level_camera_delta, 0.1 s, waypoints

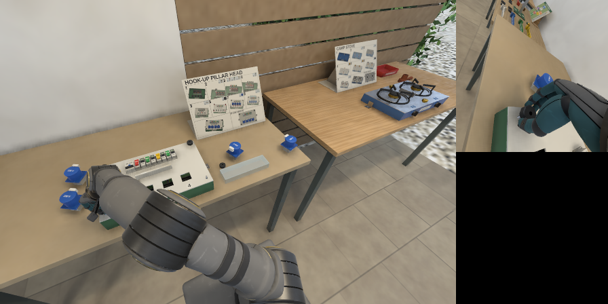R -412 571 311, 1 100 1, -97 1 23, 19, tips 13 22 104, 18 54 105, 3 54 105. Base. Camera 663, 0 70 71, 100 0 0

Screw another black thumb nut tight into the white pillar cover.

R500505500499500501485t502516496i499492497m500494498 B500500500
